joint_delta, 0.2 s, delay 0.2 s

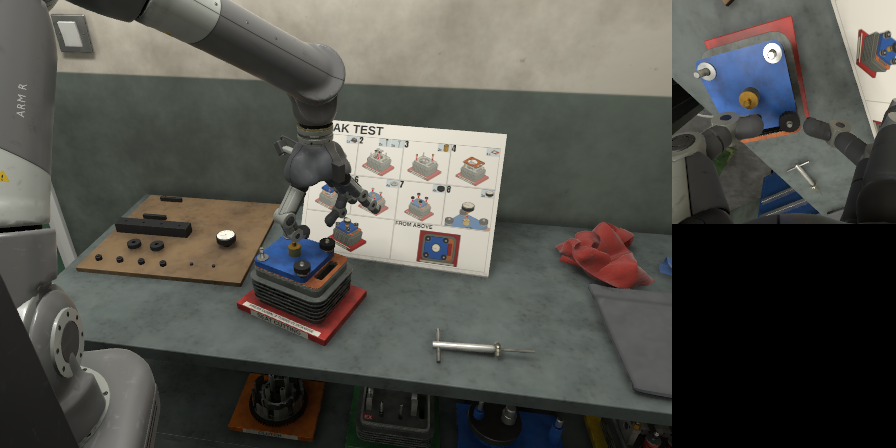R joints 2 28 -54 107 8 69 -30, 422 -356 156, 1 0 -100, 56 -83 0, 42, tips 0 -34 158, 30 120 161, 0 31 160, -30 123 158. Torso joints 709. Base. Camera -328 -270 622, 85 -14 -52, -16 -99 0

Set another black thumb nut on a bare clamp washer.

R324486440524496509756501t500500500i500506496m500500500r500502498 B500500500
